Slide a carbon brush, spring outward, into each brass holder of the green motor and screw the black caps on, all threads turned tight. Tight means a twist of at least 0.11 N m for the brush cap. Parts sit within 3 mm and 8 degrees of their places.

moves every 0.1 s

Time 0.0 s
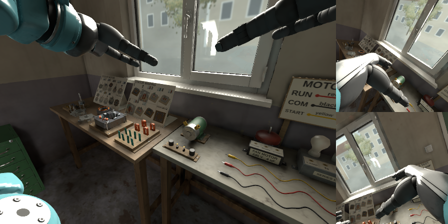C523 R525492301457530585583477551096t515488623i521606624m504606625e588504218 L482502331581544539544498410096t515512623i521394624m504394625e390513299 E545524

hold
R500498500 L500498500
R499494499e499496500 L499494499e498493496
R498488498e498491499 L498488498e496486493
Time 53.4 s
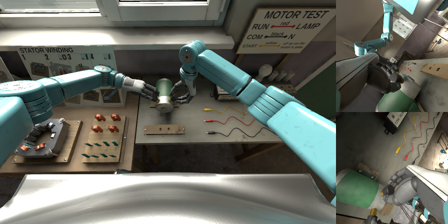C560 R504625345436577499576563484031t515524624i524570626m506569625e567576298 L478626345564577501424563518030t515476624i524431625m506431625e407568296 E500560

R500500499535459501500e538503488 L499500499465458499500
R501501499535459501500 L499500499465458499500
R501500500534459501500 L500499500465458499500
R500500499534459501500 L500499499464458499500
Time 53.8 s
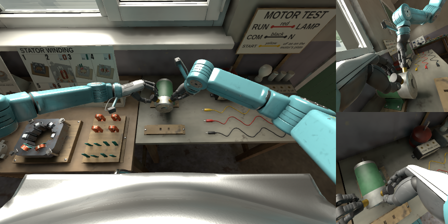C560 R505626345436577499561552560031t515524624i524570626m506570625e583577293 L478626345564577501438553442031t515476624i524430625m506430625e391567286 E500560

R500500500535459501500e535497482 L499500499465458499500
R501501500535459501500 L500501499465458500500
R501500501534459501500 L500501499465458500500
R501500501534459501500 L499501500465459500500
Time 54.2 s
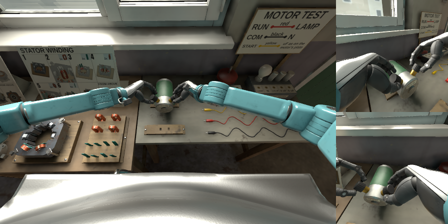C560 R504626345436577498508509599031t515524624i524570626m506570625e596576286 L478626344565576501490509401031t515476624i524430625m507430625e387571280 E500560

R501500501535460501500 L499501500466459500500e517510509
R501500502535460501500 L500500501466458501500
R501500502534459501500 L500500501465458501500
R501499503534459501500e487486521 L499500501465459501500
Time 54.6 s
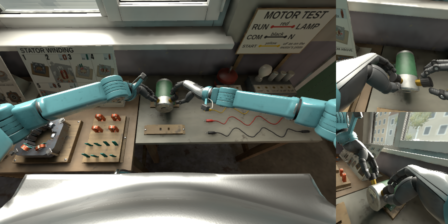C560 R505626345436577499452461578031t515524624i524570626m506570625e599569288 L478625344565576501548461421031t515476624i524430625m507430625e396574285 E500560

R500499502534459501500 L499500501465459501500e534500523
R499500500534458501500 L500500501465459500500
R499499500534458501500 L500500502465459500500
R499500500534458500500 L500501501465459501500
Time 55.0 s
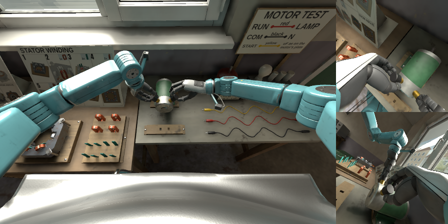C560 R505626345436577500424436510031t515524624i524570626m506570625e587568297 L478625344565576501576435490031t515476624i524430625m507430625e411575294 E500560

R499499500532461500500 L500500501467461501500
R499498499521474501500 L500499500479474500500e520495509
L500500500492490500500
R499499499501498500500
